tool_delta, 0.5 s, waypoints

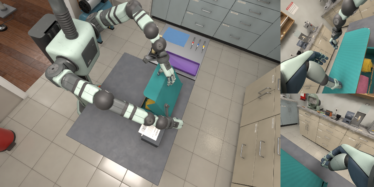R 265 833 243, 18 86 48, 93 1 -36, 0, tips 12 35 105, 18 43 106, 3 41 105, -10 42 102. L 169 673 428, 0 100 0, -64 0 77, 73, tips 13 3 105, 18 -82 105, 3 -82 105, -11 -82 102. Base. Camera 929, 5 89 44, 100 -5 0

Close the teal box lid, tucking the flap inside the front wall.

R500500500t501504499i500497499m500499500r500500500 L502509512500500500499t500500500i500500500m500500500r500500500 B500500500
